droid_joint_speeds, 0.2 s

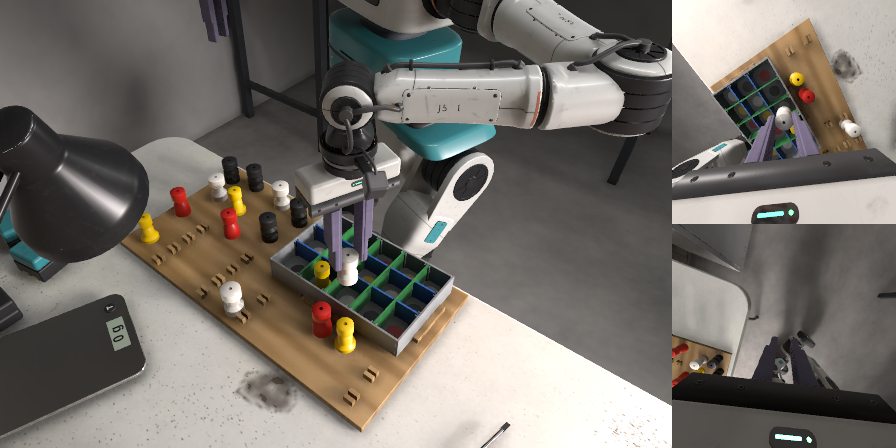R joints 89 69 -72 133 -78 103 -58, 318 -269 210, 0 0 -100, -84 -54 0, 24. L joints 96 81 -98 116 90 -88 -57, 373 389 127, 0 0 -100, 100 -3 0, 31. Torso joints 309. Base. Camera 637 828 669, -36 -64 -68, -87 49 -1

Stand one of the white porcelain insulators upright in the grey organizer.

[0.00, -0.01, 0.00, 0.00, 0.00, 0.00, 0.00, 0.82, -0.14, 0.00, -0.06, -0.02, -0.11, 0.17, -0.02, 1.00, 0.000, 0.000, 0.000, 0.00]
